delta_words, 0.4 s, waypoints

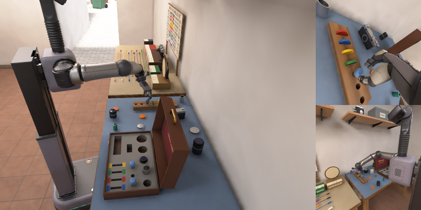R -43 718 1169, 0 100 0, 60 0 -80, 31, tips 13 19 104, 20 61 105, 5 63 104, -8 34 55. Base. Camera 803, 2 56 83, 100 -4 0

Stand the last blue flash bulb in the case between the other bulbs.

R down 27 away 1 close 7t500503500i500494501m500496501r500500500 B500500500
